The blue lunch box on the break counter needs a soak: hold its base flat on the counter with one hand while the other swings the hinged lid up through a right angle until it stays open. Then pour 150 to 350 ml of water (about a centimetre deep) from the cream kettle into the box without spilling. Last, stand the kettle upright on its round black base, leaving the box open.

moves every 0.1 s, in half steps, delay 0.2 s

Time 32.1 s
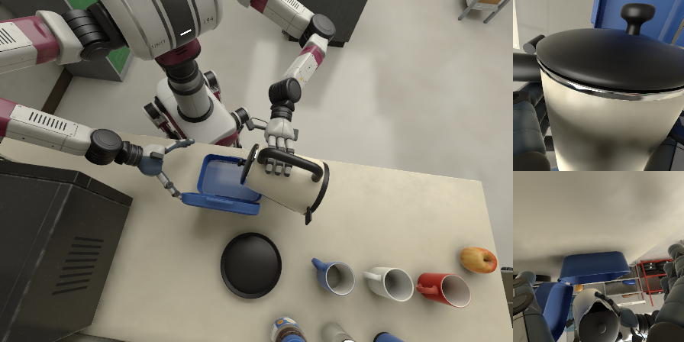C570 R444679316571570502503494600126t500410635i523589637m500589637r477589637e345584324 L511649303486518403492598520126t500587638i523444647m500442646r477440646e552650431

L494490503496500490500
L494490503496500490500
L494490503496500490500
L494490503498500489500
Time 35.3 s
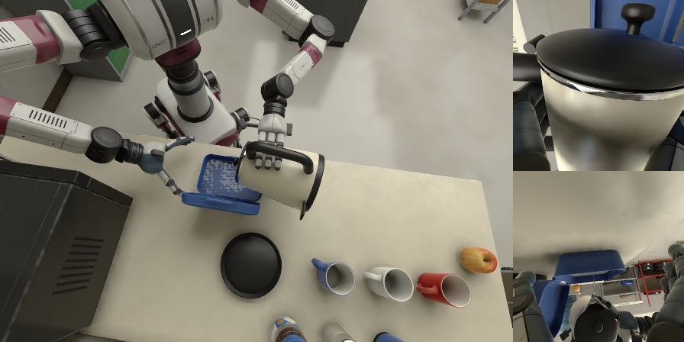C570 R445677319571570506499494600126t500410635i523589637m500589637r477589637e346582324 L508647304488516402501599516126t500587638i523444647m500442646r477440646e552650431

R525468556503476506500e521480502 L523506495511502533500
R525466559503476506500e525476504 L521496497510500532500
R524464562504474504500e528476504 L519490496510500532500
R527464562504474504500e530478503 L519478494509500533500
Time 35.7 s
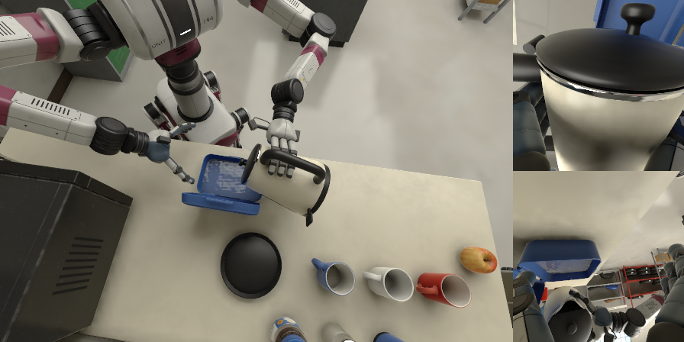C570 R450671330566573518483492598126t500410635i523589637m500589637r477589637e351577325 L513650302482521404477594524126t500586638i523444647m500442646r477440646e553648432

R527468562505474506500 L520476495511500533500
R529474561505474506500 L523476495511500533500
R533480559505474506500e539504483 L524478494510500532500
R536486559507476505500e546508479 L524480494510500532500
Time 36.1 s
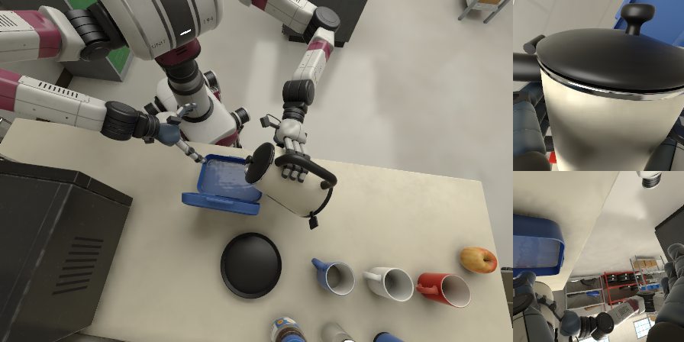C570 R456664343558575531466488593126t500410635i523589637m500589637r477589637e359572326 L517647301476523406452581532126t500586638i523444647m500442646r477440646e555641432

R540494558507476505500e559508478 L526474490510498532500
R541500560508478503500e569510480 L526462487507498531500
R544504560508478503500e574516480 L523444484507498531500
R544506560510478505500 L522428480507496529500
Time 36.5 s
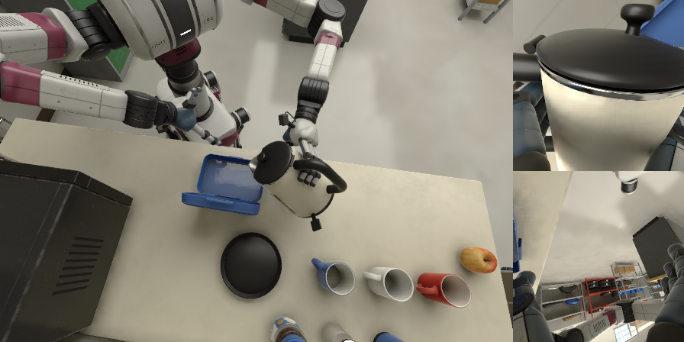C570 R464662356548576544450482585126t500410635i523589637m500589637r477589637e372573322 L523642299471524407432563538126t500586638i523444647m500442646r477440646e555635430

R546508558510478505500 L522414477506494527500
R546508558507478505500 L521404475506492527500e487464468
R544508560507478505500 L522398474506492527500e484462465
R544508560510480505500 L522400474505492528500e482456465
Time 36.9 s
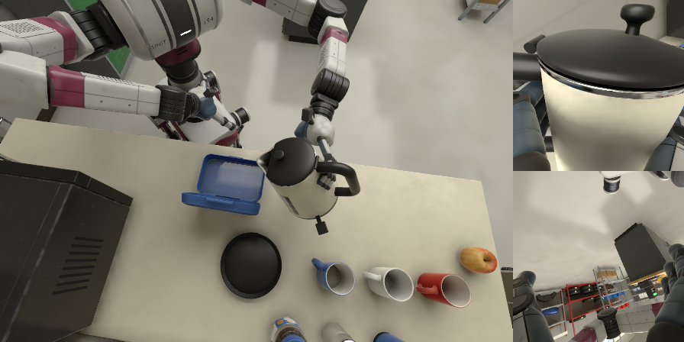C570 R473664369536575556438475574126t500410635i523589637m500589637r477589637e390577319 L528627294468522408418542538126t500586638i523444647m500442646r477440646e553630425

R543508555510480505500 L522402474506492530500
R540508553508480503500 L519402474506492527500t500458514i500528499m500530499
R534506545506484503500 L518412478505494523500
R527504535504488502500 L515426481505494520500
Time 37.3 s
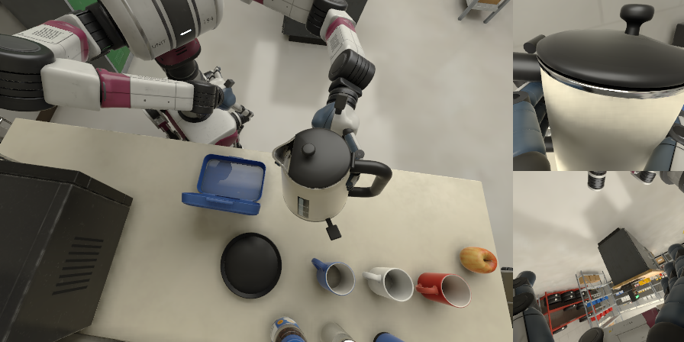C570 R482665381523572565428468562126t500410635i523589637m500589637r477589637e407583320 L533607288468520407409520536126t500586638i523444646m500441646r477439646e549619417

R517502525504492502500 L512444486504494516500
R511502517503496500500 L507460493501496510500
R505502509500498500500 L503480497
hold
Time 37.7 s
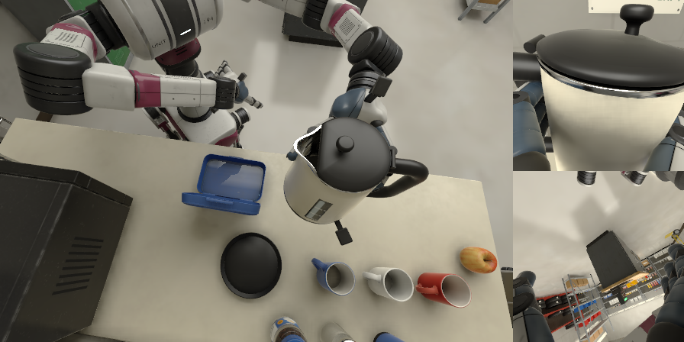C570 R487666388517571569424465555126t500410635i523589637m500589637r477589637e414585321 L536594284468519407406505533126t500586638i523444647m500441646r477439646e545613412

hold
L497494503
L497494503500500500500e499506499
R499498501
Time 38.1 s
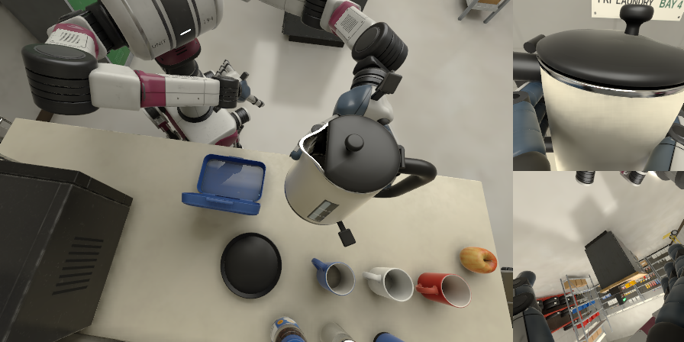C570 R488667389516571569424464554126t500410635i523589637m500589637r477589637e415586321 L536592284469518407405504532126t500586638i523444647m500441646r477439646e544612411

hold
L500496503500500500500
hold
hold
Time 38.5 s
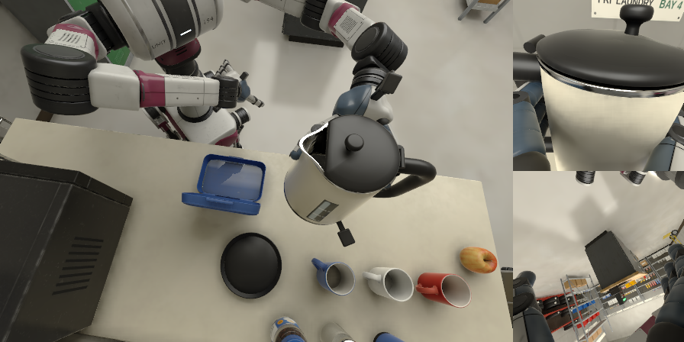C570 R488667389516571569424464554126t500410635i523589637m500589637r477589637e415586321 L536592284469518407405503532126t500586638i523444647m500441646r477439646e544613411

R500502500 L499498501t500459513r500533499
R500510500e503516492 L499508499e507490505
R500524500501500501500e504536480 L502524496503500500500e517488509
R500536500e505554470 L507542496e526498511
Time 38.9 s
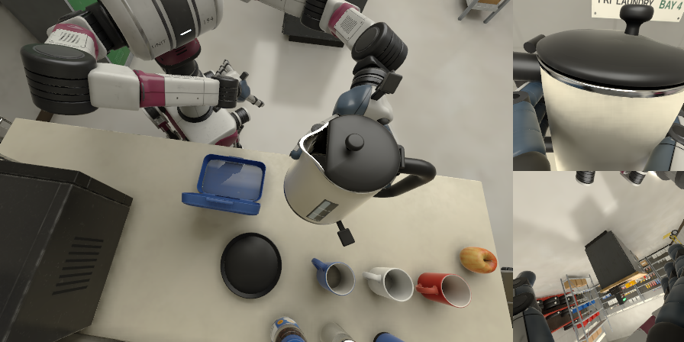C570 R488667389516571569424464554126t500410635i523589637m500589637r477589637e415586321 L536593284469518407405502532126t500586638i523444647m500441646r477439646e544613411

R500546497503500500500e508562465 L507552496e533508513
R500554500503500500500e514566465 L503556497500500500500e535512511
R499556501e517566465 L500556500e534514510
R500548500e515556469 L503548500e531516507
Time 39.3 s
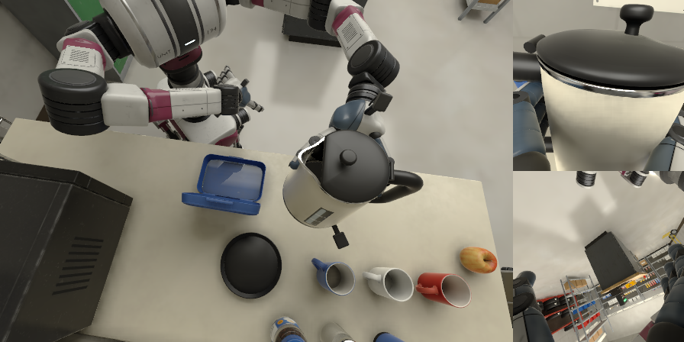C570 R488674388515570570424463554126t500410635i523589637m500589637r477589637e416596316 L537602282469519407405501532126t500586638i523444647m500441646r477439646e549613413

R500542500500500500500e515548472 L501538501501500499500e528514504
R499544501e518548472 L499538501t500461513m500531499e527514502
R499544501e520550471 L499540501e527516502
R500544503e521550473 L499542501e524516502
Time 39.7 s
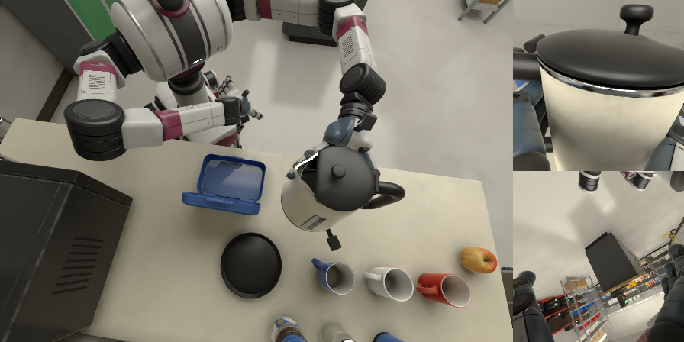C570 R488687388515569571424462553126t500410635i523589637m500589637r477589637e421611307 L537615282469519407405500532126t500586638i523444647m500441646r477439646e557618415

R500540503e521544475 L498534504e521512505
R497538503e519542477 L495528507e520510504
R497540503e519542477 L497530506e517512504
R499540501e519540480 L498528504499502499500e514510503
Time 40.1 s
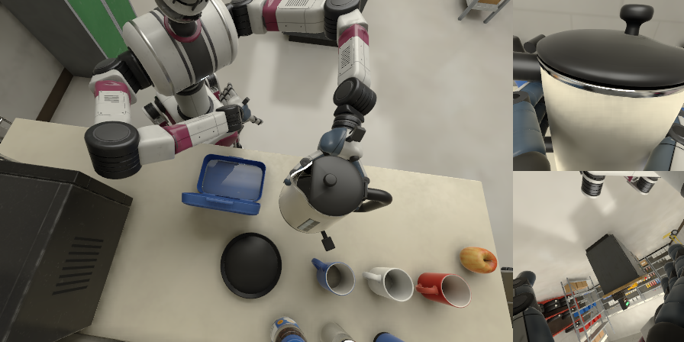C570 R488696389515569571424462553126t500410635i523589637m500589637r477589637e425621302 L537625282469519407405500532126t500586638i523444647m500441646r477439646e562621415

R499536501499500499500e518536481 L495522507e510506505
R497528503496500498500e516532482 L493512510497500497500e507502507
R497518503e512526486 L494504508e501498507
R500506503499500499500e505512493 L495490507497500497500e497492506
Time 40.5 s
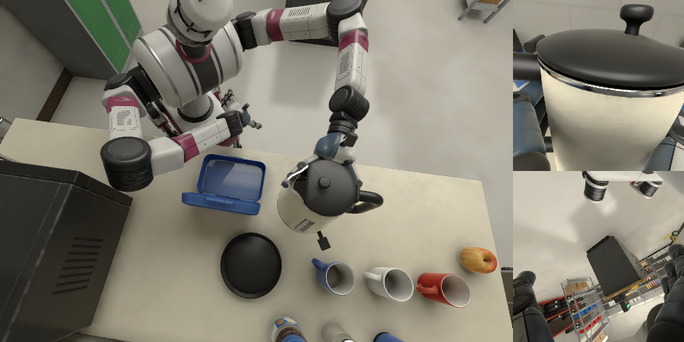C570 R488704389515570570424463554126t500410635i523589637m500589637r477589637e429629297 L537632283468519407405501532126t500586638i523444647m500441646r477439646e565623416

L494484508e497492503
R497498503 Le497494500
L500504500
hold
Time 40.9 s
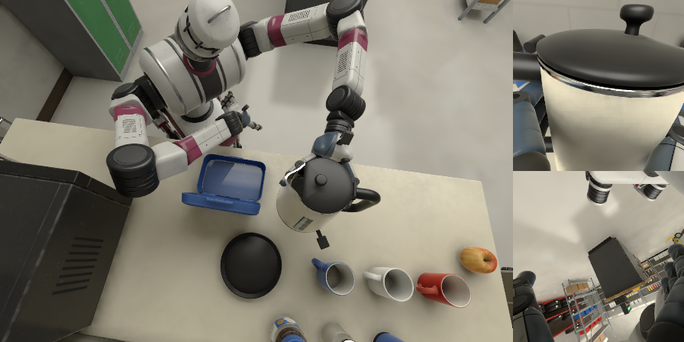C570 R488705389516570569424465554126t500410635i523589637m500589637r477589637e429630297 L536631284469517406405503532126t500586638i523444647m500441646r477439646e565622417

hold
hold
hold
Lt500462513
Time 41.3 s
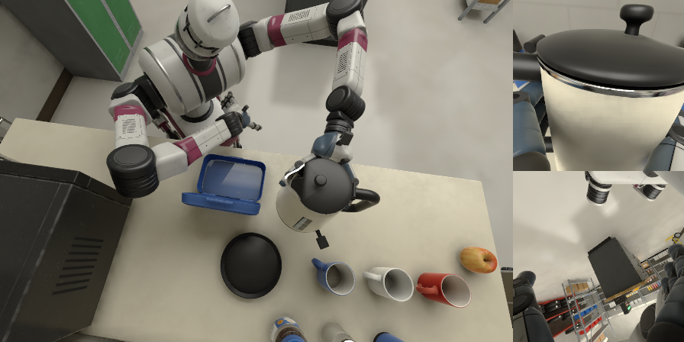C570 R488706389516570569424464554126t500410635i523589637m500589637r477589637e429630296 L536631284469518407405502532126t500586638i523444647m500441646r477439646e565622417

hold
hold
hold
hold
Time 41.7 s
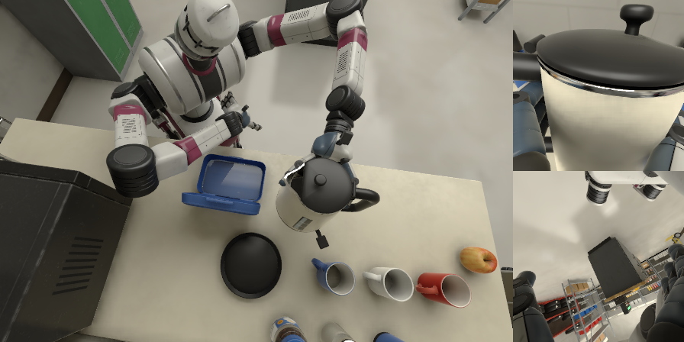C570 R488706389516570569424464554126t500410635i523589637m500589637r477589637e429631296 L536632284469518407405502532126t500586638i523444647m500441646r477439646e565622417

hold
hold
hold
hold
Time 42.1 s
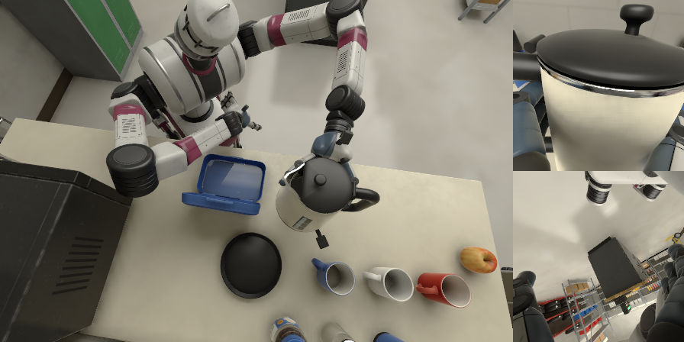C570 R488706389516570569424464554126t500410635i523589637m500589637r477589637e429631296 L536632284469518407405502532126t500586638i523444647m500441646r477439646e565622417

hold
hold
hold
hold
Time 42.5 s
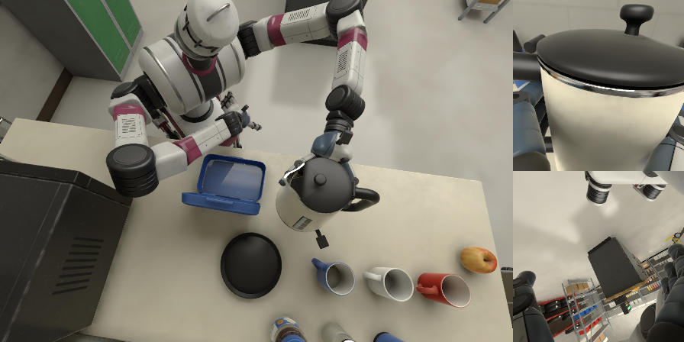C570 R488706389516570569424464554126t500410635i523589637m500589637r477589637e429631296 L536632284469518407405502532126t500586638i523444647m500441646r477439646e565622417

Lt500463513
hold
hold
hold
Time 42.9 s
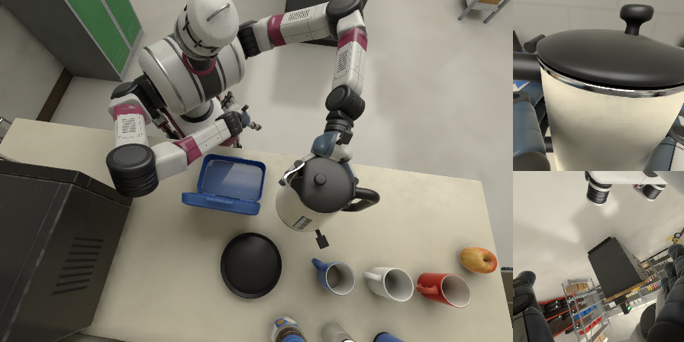C570 R488706389516570569424464554126t500410635i523589637m500589637r477589637e429631296 L536632284469518407405502532126t500586638i523444647m500441646r477439646e565622417

hold
hold
hold
L498492491501502499500
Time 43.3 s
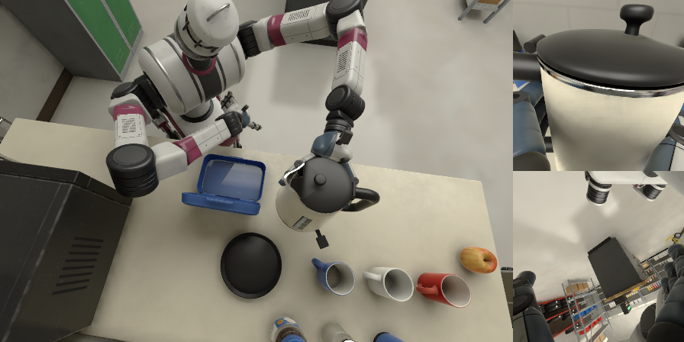C570 R488706389516570569424464554126t500410635i523589637m500589637r477589637e429631296 L536632284469518407405502532126t500586638i523444647m500441646r477439646e565622417

L495490480500506500500
L492486461499510499500
L492482447499512499500
L486476434499514499500
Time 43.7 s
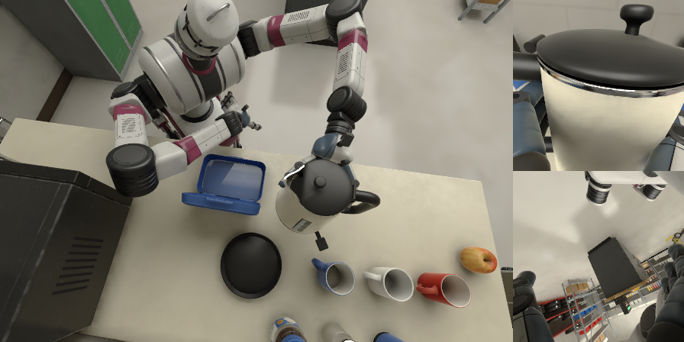C570 R488706389516570569424464554126t500410635i523589637m500589637r477589637e429631296 L535631280466518408406502535126t500586638i523444647m500441646r477439646e564626412

L480478428499514499500
L472488431497514500500t500464513
L464500438497512500500
L454512444499510499500
